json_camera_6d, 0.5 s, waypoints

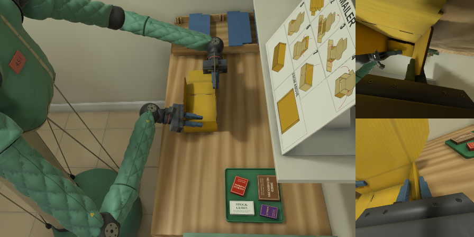R 91 12 1364, 97 15 16, -5 86 -51, 24. L 170 -148 1468, -2 93 -37, 99 -3 -13, 3. Base. Camera 1161, -12 -60 -79
{"right": {"position": [0.091, 0.012, 1.364], "rotation": [0.217, -0.493, -0.842, -0.048, 0.857, -0.514], "gripper": 0.024}, "left": {"position": [0.170, -0.148, 1.468], "rotation": [0.129, 0.365, 0.922, 0.991, -0.030, -0.127], "gripper": 0.003}, "base": [0.000, 0.000, 0.000]}

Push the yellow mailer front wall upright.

{"right": {"position": [0.092, 0.020, 1.360], "rotation": [0.233, -0.571, -0.787, -0.057, 0.800, -0.597], "gripper": 0.011}, "left": {"position": [0.169, -0.147, 1.467], "rotation": [0.132, 0.372, 0.919, 0.991, -0.027, -0.132], "gripper": 0.000}, "base": [0.000, 0.000, 0.001]}
